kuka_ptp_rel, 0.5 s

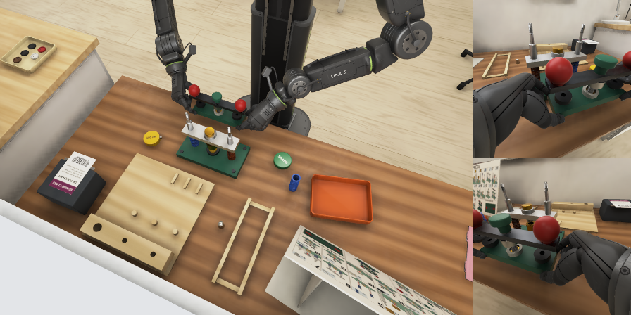R joints -15 38 -29 109 39 -22 39, 361 -111 55, 0 68 -73, 100 0 0, 22, tips 11 15 105, 12 63 105, 5 37 53, -8 35 48, -18 35 43. L joints 1 40 -54 109 -2 -26 87, 361 40 54, 0 -67 -74, -100 0 0, 23, tips 12 -15 105, 12 -63 105, 5 -38 53, -8 -35 47, -18 -35 43. Torso joints 821. Base. Camera 850 268 798, -43 -22 -87, -41 91 -3

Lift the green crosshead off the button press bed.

R: PTP_REL {A1 2.06, A2 -0.26, A3 -3.19, A4 -4.90, A5 2.00, A6 3.87, A7 -1.99}
R: GRIP(7.3)
L: PTP_REL {A1 -0.50, A2 -2.09, A3 0.22, A4 -4.87, A5 -1.25, A6 3.43, A7 -0.30}
L: GRIP(7.5)
